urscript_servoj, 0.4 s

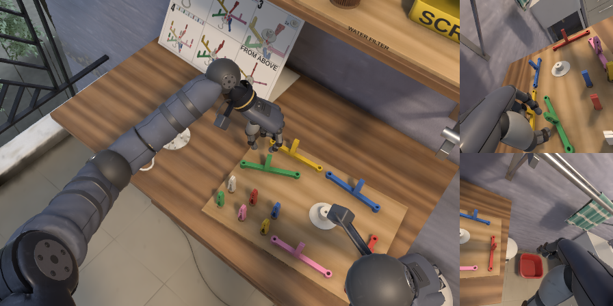R joints 94 13 -74 93 -122 98 -106, 562 29 282, 0 0 -100, 100 0 0, 96, tips 15 -12 123, 21 106 124, 4 106 125, -13 107 122, -28 104 102. L joints 33 47 0 78 68 -86 -40, 572 453 109, 1 -2 -100, -82 57 -2, 11, tips 21 -27 125, 21 -68 125, 6 -38 69, -10 -40 66, -21 -39 60. Torso joints 684. Camera 226 -43 957, 26 49 -83, 91 -40 4
servoj([1.6327, 0.2196, -1.2994, 1.6317, -2.1375, 1.7126, -1.8497]) # right
rq_move(0) # right
set_thumb([0.015, -0.012, 0.123]) # right
set_index([0.021, 0.106, 0.124]) # right
set_middle([0.004, 0.106, 0.125]) # right
set_ring([-0.013, 0.107, 0.122]) # right
set_little([-0.028, 0.104, 0.102]) # right
servoj([0.5820, 0.8198, -0.0003, 1.3553, 1.1945, -1.5025, -0.6932]) # left
rq_move(226) # left
set_thumb([0.021, -0.027, 0.125]) # left
set_index([0.021, -0.068, 0.125]) # left
set_middle([0.006, -0.038, 0.069]) # left
set_ring([-0.010, -0.040, 0.066]) # left
set_little([-0.021, -0.039, 0.060]) # left
set_torso([0.684])

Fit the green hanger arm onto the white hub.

servoj([1.6320, 0.2202, -1.2989, 1.6311, -2.1368, 1.7117, -1.8507]) # right
servoj([0.6162, 0.7817, -0.0411, 1.3173, 1.1609, -1.4726, -0.7071]) # left
set_index([0.021, -0.068, 0.126]) # left
set_middle([0.006, -0.037, 0.070]) # left
set_ring([-0.010, -0.039, 0.066]) # left
